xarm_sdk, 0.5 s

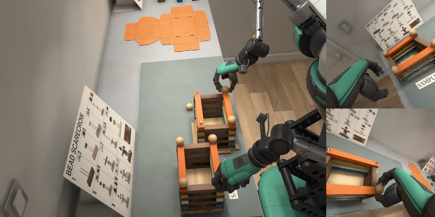R 434 -75 1008, 0 1 -100, 89 -46 -1, 20, tips 13 29 124, 24 64 125, 5 64 125, -10 42 56, -22 42 51. L 491 397 1050, 0 -1 -100, -100 0 0, 44, tips 15 -17 125, 24 -76 125, 6 -77 125, -10 -40 66, -22 -39 59. Base. Camera 624 979 1886, 4 -74 -67, -100 3 -10
right.set_servo_cartesian([434.1, -75.3, 1007.7, -179.7, -0.8, 62.3])
right.set_gripper_position(181)
right.move_thumb(13.4, 28.7, 124.2)
right.move_index(23.6, 64.4, 125.1)
right.move_middle(5.5, 64.1, 124.9)
right.move_ring(-10.0, 42.5, 55.8)
right.move_little(-21.9, 41.9, 50.7)
left.set_servo_cartesian([490.8, 397.2, 1049.8, 179.9, -0.7, -90.3])
left.set_gripper_position(391)
left.move_thumb(15.1, -17.1, 124.5)
left.move_index(23.9, -75.9, 125.4)
left.move_middle(6.3, -76.6, 125.4)
left.move_ring(-9.9, -40.4, 65.8)
left.move_little(-21.6, -39.3, 59.1)
base.move(0.0, 0.0, 0.0)

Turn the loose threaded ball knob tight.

right.set_servo_cartesian([434.1, -74.8, 1008.5, -180.2, -0.8, 31.1])
right.set_gripper_position(49)
right.move_thumb(20.1, 58.8, 112.1)
right.move_index(21.7, 49.8, 120.4)
right.move_middle(5.9, 50.5, 119.5)
right.move_ring(-10.0, 43.5, 55.8)
right.move_little(-21.5, 41.9, 50.5)
left.set_servo_cartesian([490.6, 397.3, 1049.6, 179.9, -0.7, -90.3])
left.move_thumb(15.2, -16.5, 124.4)
left.move_index(23.9, -76.0, 125.3)
left.move_middle(6.3, -76.7, 125.3)
left.move_ring(-9.9, -40.2, 65.5)
left.move_little(-21.3, -39.1, 58.8)
